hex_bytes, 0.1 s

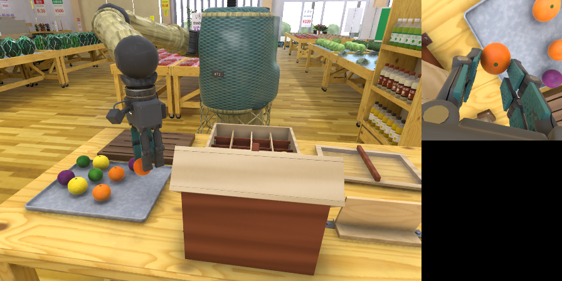R -150 302 553, 0 100 0, -59 1 81, 40. Base. Camera 423, 0 42 91, 100 0 0

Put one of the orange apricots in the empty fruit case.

6AE86D7F8800800800A82800800800
